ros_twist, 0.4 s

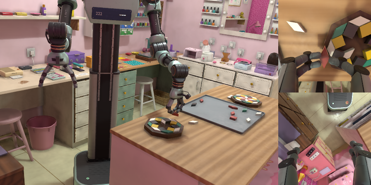R 552 -283 242, 0 0 -100, 0 100 0, 126, tips 0 -75 146, 12 74 147, -12 74 147. L 496 309 63, 0 0 -100, 52 -85 0, 16, tips 0 18 129, 12 -16 130, -12 -15 130. Base. Camera 1734 -225 629, -91 24 -33, 23 97 8

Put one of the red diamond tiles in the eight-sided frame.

right_twist: {linear: {x: 0.000, y: -0.001, z: 0.000}, angular: {x: 0.00, y: 0.00, z: 0.00}}
right_gripper: {position: 0.126}
right_thumb: {thumb_x: 0.000, thumb_y: 0.000, thumb_z: 0.000}
right_index: {index_x: 0.000, index_y: 0.000, index_z: 0.000}
right_middle: {middle_x: 0.000, middle_y: 0.000, middle_z: 0.000}
left_twist: {linear: {x: 0.118, y: -0.175, z: 0.000}, angular: {x: 0.01, y: 0.00, z: 0.07}}
left_gripper: {position: 0.001}
left_thumb: {thumb_x: 0.000, thumb_y: 0.000, thumb_z: 0.000}
left_index: {index_x: 0.000, index_y: 0.000, index_z: 0.000}
left_middle: {middle_x: 0.000, middle_y: 0.000, middle_z: 0.000}
cmd_vel: {linear: {x: 0.000, y: 0.000}, angular: {z: 0.000}}
